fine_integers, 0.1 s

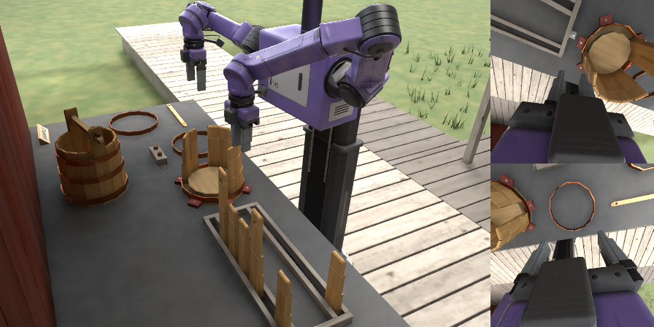R 330 -250 1053, 0 0 -100, -16 -99 0, 94. L 409 145 1014, 0 0 -100, 6 -100 0, 30. Base. Camera 1002 1007 1595, -49 -70 -52, -82 57 1
32958,-25016,105279,-31312,2453,-55,9400,40861,14458,101380,31382,1011,-69,2983,0,0,0

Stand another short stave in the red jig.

32997,-24954,105290,-31327,2455,-58,9400,41692,20848,101469,31251,-3095,-74,2983,0,0,2
